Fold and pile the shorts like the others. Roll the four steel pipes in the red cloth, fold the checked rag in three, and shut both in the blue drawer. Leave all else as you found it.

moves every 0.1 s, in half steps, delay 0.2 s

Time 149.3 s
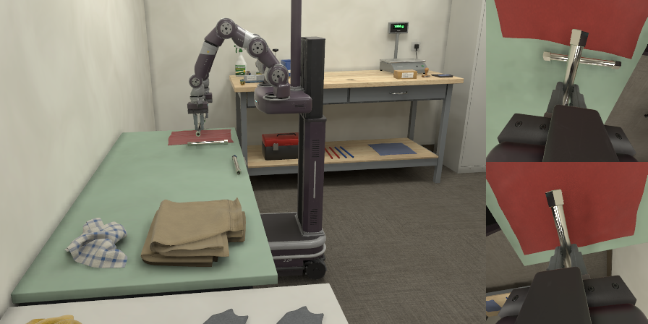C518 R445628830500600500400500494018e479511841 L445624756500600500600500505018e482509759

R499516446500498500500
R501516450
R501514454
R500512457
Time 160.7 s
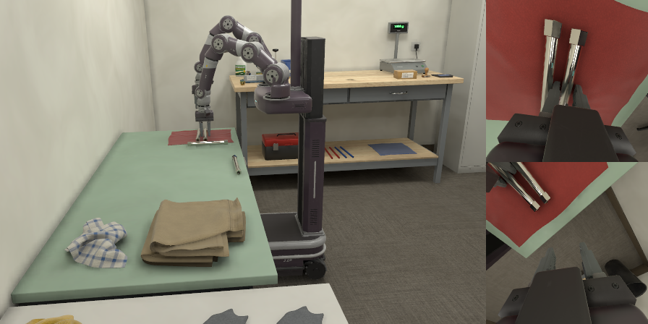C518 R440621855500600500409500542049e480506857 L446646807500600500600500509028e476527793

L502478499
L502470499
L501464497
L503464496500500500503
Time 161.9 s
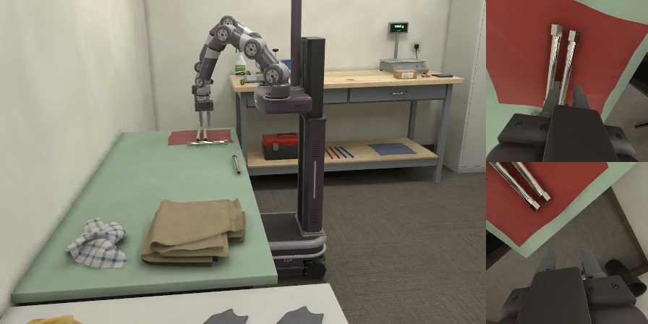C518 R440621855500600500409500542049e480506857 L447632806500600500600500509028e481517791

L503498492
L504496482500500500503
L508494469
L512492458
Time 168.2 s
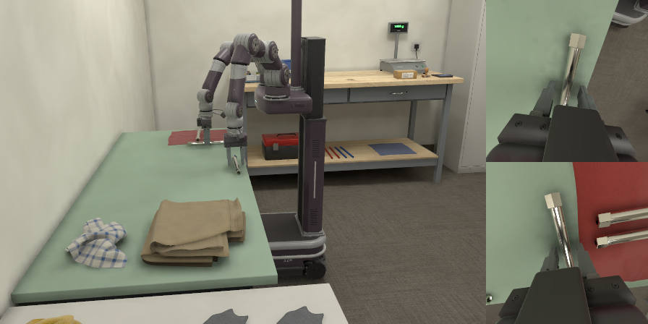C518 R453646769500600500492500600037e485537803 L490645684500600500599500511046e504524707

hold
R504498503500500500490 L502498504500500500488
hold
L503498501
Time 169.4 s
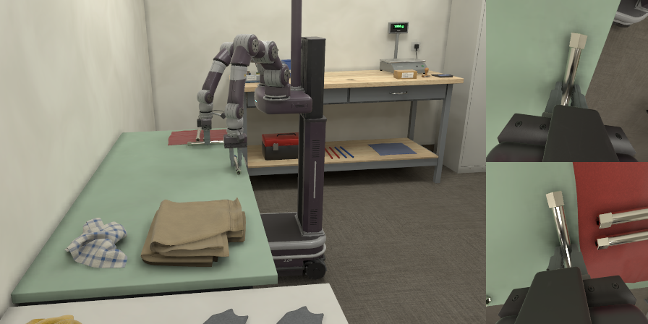C518 R453647769500600500492500600019e485538803 L490646684500600500599500511022e504525707

hold
hold
L501496502500500500491
hold
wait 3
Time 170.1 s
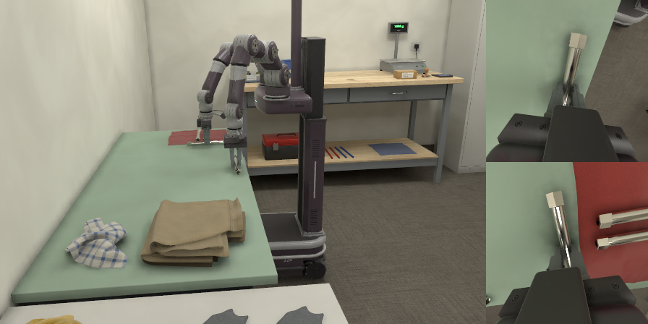C518 R453647769500600500492500600018e485538803 L490646684500600500599500511018e504525707

hold
R503492501 L504494503
R503486501 L502488504
R502478504 L501480502
R502470504 L500474500
R502462504 L500470500
R502460504 L498468501
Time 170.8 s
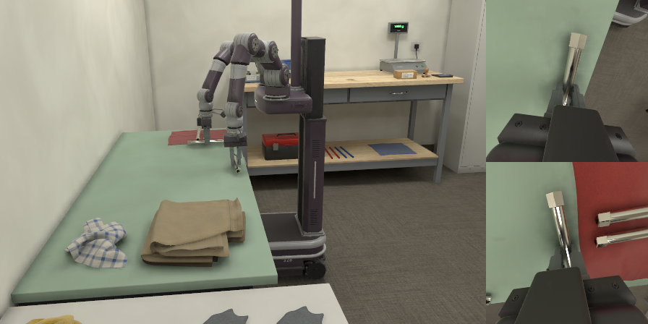C518 R453645769500600500492500600018e485536803 L490644684500600500599500511018e505523708

R501462502 L499466503
R502466504 L499468503
R502474504 L498472501
R500482504 L496478502
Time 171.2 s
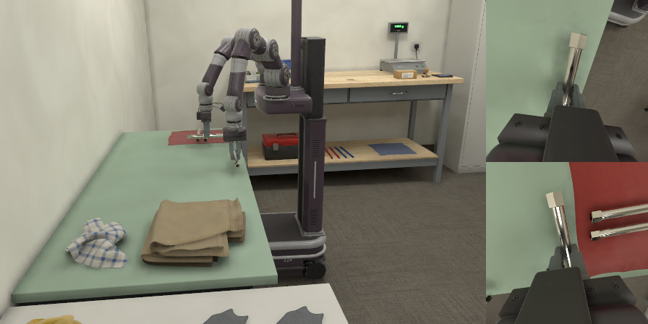C518 R453637769500600500492500600018e486530805 L489638684500600500599500511018e506519711

R501490506500498500500 L494480505
R503496510500494500500 L491484514
R503498514500488500500 L486486525
R501498520500482500500 L483486536
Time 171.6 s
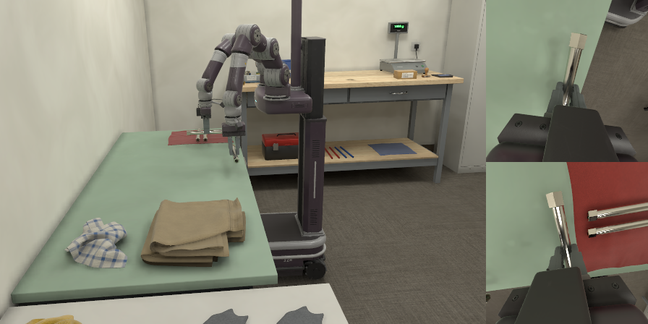C518 R453633769500600500491500600018e487528806 L488633685500600500599500511018e506515713

R501498524500474500500 L477484546
R503498528500470500500e499496507 L473484552e477482525
R503498532501466502500 L471486556501502502500
R503498532501464502500 L470490559
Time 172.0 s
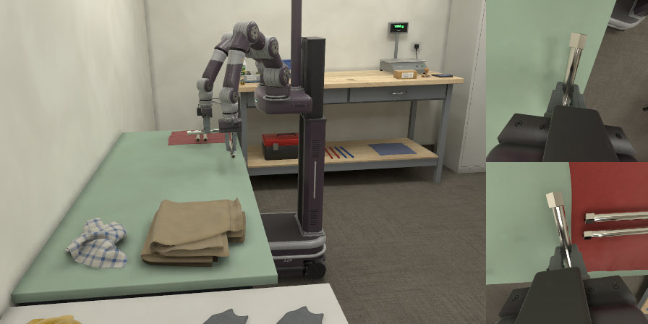C518 R453634773500600500478500597018e487526808 L484631691500600500599500511018e504512718

R505498531500464500500 L472490558
R502496530500464500500 L472490555
R503498532500464500500 L473490552
R502498530500464500500 L475492551
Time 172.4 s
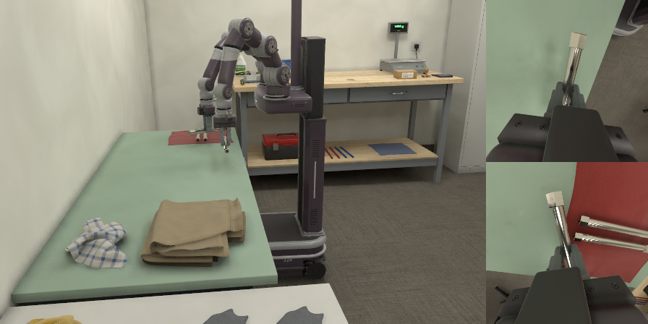C518 R454634779499600500453500588018e487524811 L478629704500600500599501510018e499509725

R504498529503464501500 L478492548500502500500
R504498529503464501500 L478492545
R504498529500464500500 L479492542
R502500530500464500500 L481494541
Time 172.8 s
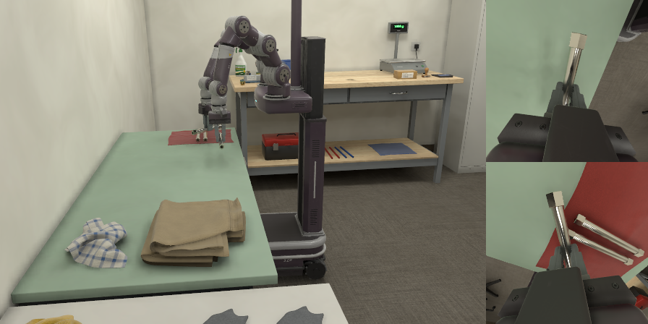C518 R454634785500600500431500572018e486521814 L472627714500600500600500510018e496507732

R502498530500464500500 L482494539
R503498532501464502500 L483494536
R504498529501464502500 L486494530
R505500531502462499500 L489494526
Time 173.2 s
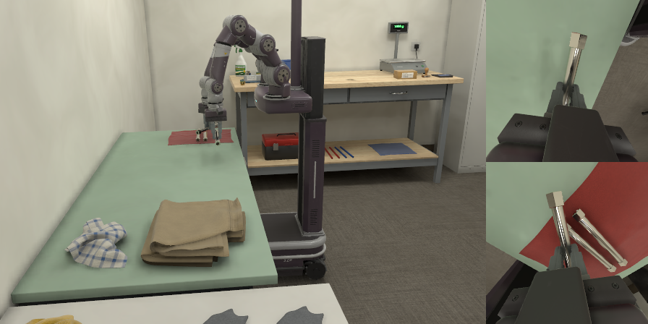C518 R455634792500600500414500550018e486519817 L467626723500600500600500509018e493506738

R503500532502462499500 L492496520
R503498532500464500500 L494496514
R503498532501466502500
R505500531501470502500
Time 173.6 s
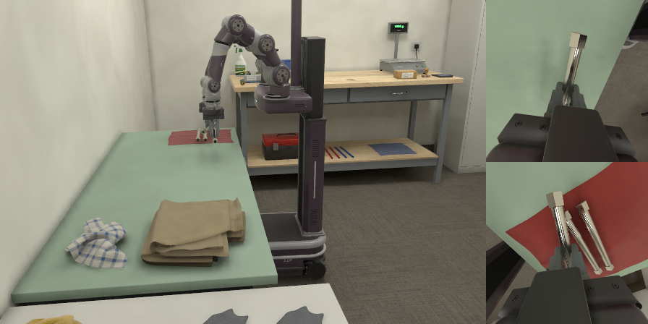C518 R455634798500600500403500524018e485518820 L464626728500600500600500509018e491506741

R502500526500474500500
R503500523500478500500
R502500517500486500500
R503500514500492500500
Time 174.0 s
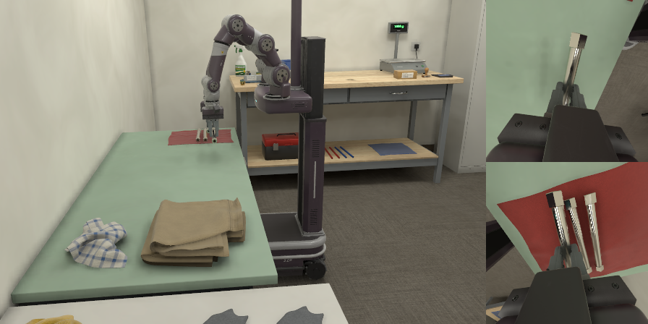C518 R456634804500600500400500501018e484516824 L464626729499600500600501509018e491506742

R503504510
R504510507
R503516505
R503522505
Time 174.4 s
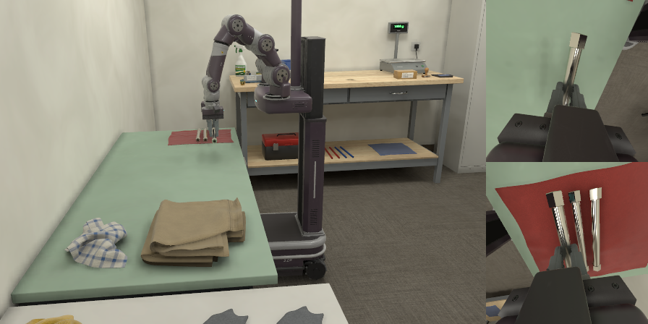C518 R456635807500600500400500494018e484516825 L464626729499600500600501509018e491506742

R503526505
R503526505
R502524504
R502520504
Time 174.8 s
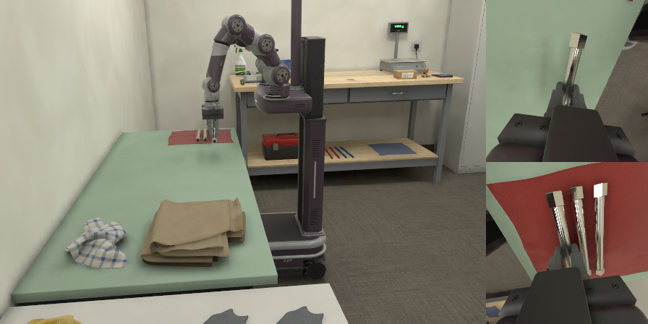C518 R456640808500600500400500494018e482520824 L464626729499600500600501509018e491506742

R502516504
R502510504
R499502503
R496498502
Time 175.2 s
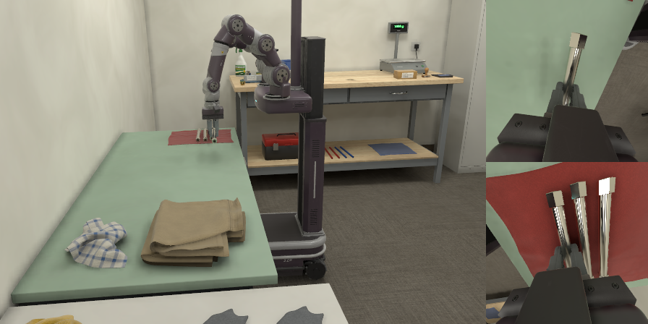C518 R456645808500600500400500494018e480524823 L464626729499600500600501509018e491506742

R493498499
R489498501
R488498502
R487498500
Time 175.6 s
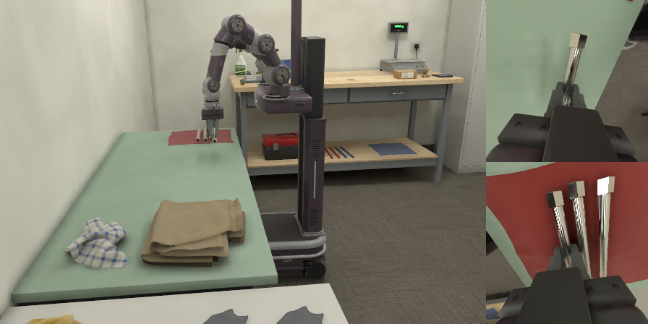C518 R455646808500600500400500494018e479525823 L464626729499600500600501509018e491506742

R488498499
R489498501
R492498502
R496498500
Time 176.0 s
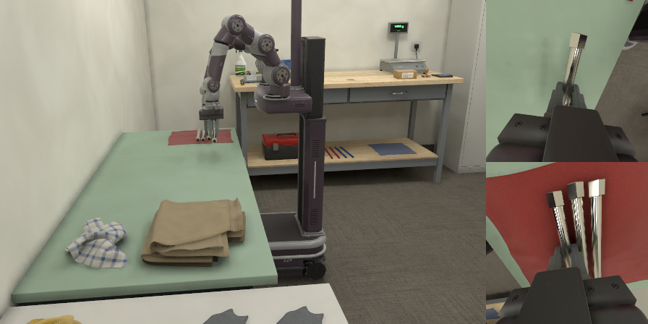C518 R452646808500600500400500494018e478526823 L464626729499600500600501509018e491506742

R498496501
hold
R501498502
hold
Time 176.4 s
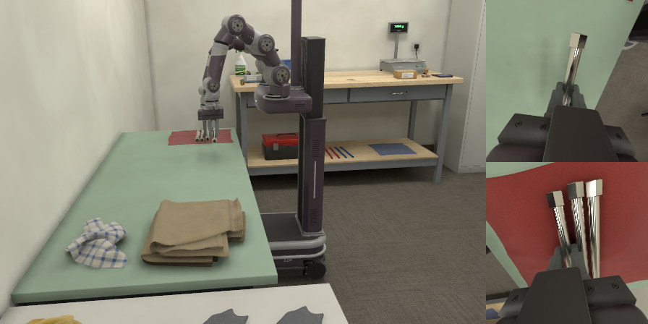C518 R451646808500600500400500494018e478526824 L464626729499600500600501509018e491506742

hold
hold
R503494501
R503490501
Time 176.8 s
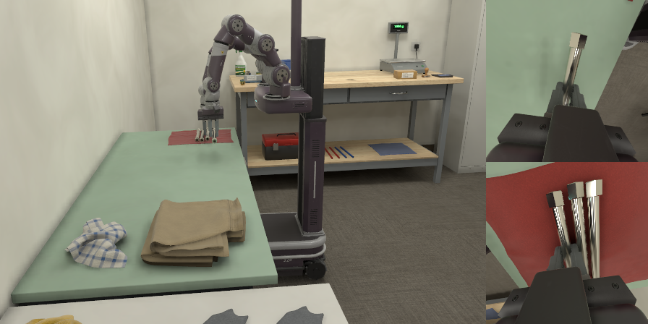C518 R451646808500600500400500494018e478526824 L464626729499600500600501509018e491506742

R503486501
R504484503
R504480503
R504478503
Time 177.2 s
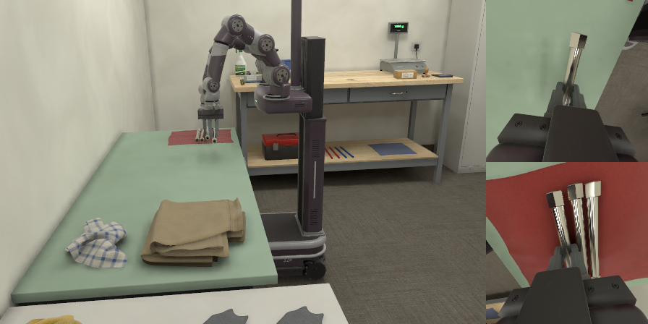C518 R451644808500600500400500494018e478525824 L464626729499600500600501509018e491506742

R503478501
R503480501
R503484501
R503486501
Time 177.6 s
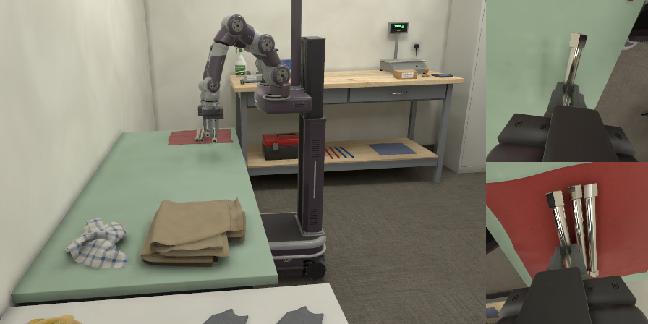C518 R451640807500600500400500494018e480522825 L464626729499600500600501509018e491506742

R498490501
R492494502
R484496499
R477494499
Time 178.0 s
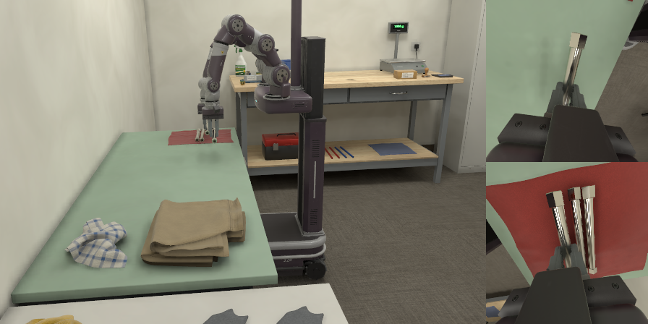C518 R451638807500600500400500494018e481520825 L464626729499600500600501509018e491506742

R472494499
R470496498
R470496498
R472496499
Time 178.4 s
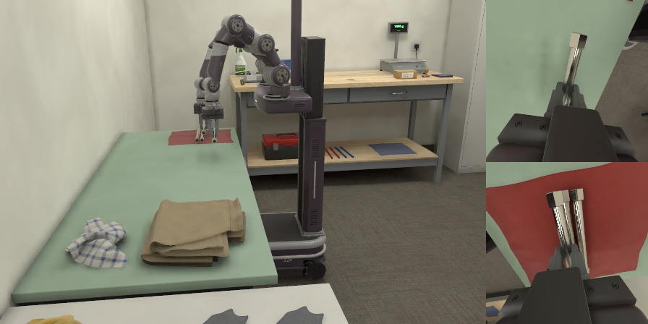C518 R445637807500600500400500494018e479521826 L464626729499600500600501509018e491506742

R477496499
R482498500
R487498500
R494500501
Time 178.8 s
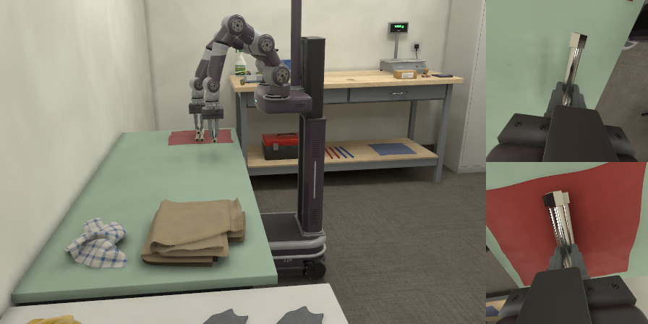C518 R439637806500600500400500494018e476523826 L464626729499600500600501509018e491506742

R496502502
R496504502
R499504503
R501504502
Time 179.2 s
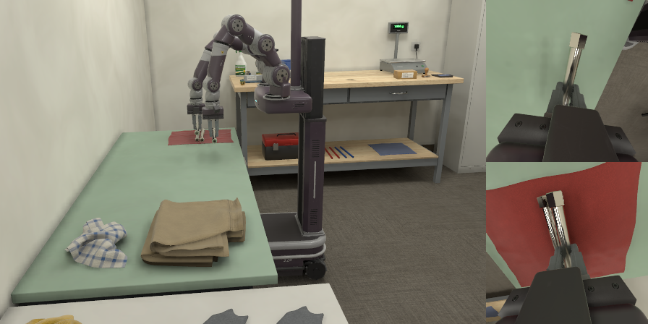C518 R438638806500600500400500494018e475525826 L464626729499600500600501509018e491506742

R503506501
R503506501
R501506502
R501504502
